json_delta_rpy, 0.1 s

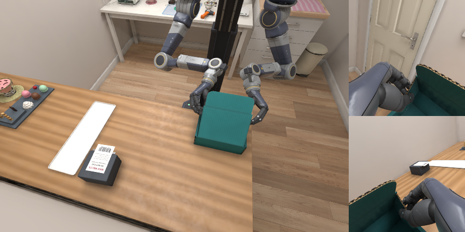R 561 -26 132, 78 34 -53, 50 -85 19, 1, tips 17 38 124, 21 56 127, 4 52 124, -12 51 121, -27 49 110. L 560 173 132, 78 -33 -53, -49 -85 -19, 1, tips 16 -38 124, 20 -57 126, 4 -51 126, -12 -48 121, -27 -50 109. Base. Camera 1022 -19 712, -57 -17 -81, -26 96 -1

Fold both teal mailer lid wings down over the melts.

{"right": {"position": {"x": -3.6, "y": -1.9, "z": -8.3}, "rotation": {"roll": -0.9, "pitch": -2.1, "yaw": 2.2}, "grip": 0.00, "thumb": {"thumb_x": -0.7, "thumb_y": -1.1, "thumb_z": 0.7}}, "left": {"position": {"x": -3.1, "y": 1.7, "z": -8.5}, "rotation": {"roll": 0.6, "pitch": -1.8, "yaw": -1.9}, "grip": 0.00}}
